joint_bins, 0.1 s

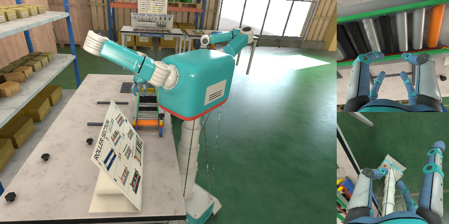R joints 53 117 -52 136 -72 75 43, 273 -423 1068, 1 1 -100, -99 12 -1, 32, tips 0 -23 123, 92 0 112, 0 23 123, -94 0 111. L joints 106 63 -99 141 -83 66 -91, 283 184 1027, 0 0 -100, -100 9 0, 53, tips 0 33 123, 34 0 123, 0 -33 123, -33 0 123. Torso joints 496. Base. Camera -652 961 1586, 58 -65 -49, -72 -69 6

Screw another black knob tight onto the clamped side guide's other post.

128 128 128 128 128 128 128 65 128 128 128 128 128 128 128 128 128 128 128 128 126 137 124 128 125 128 132 107 128 128 128 128 128 128 128 128 128 128 128 128 128 128 128 128
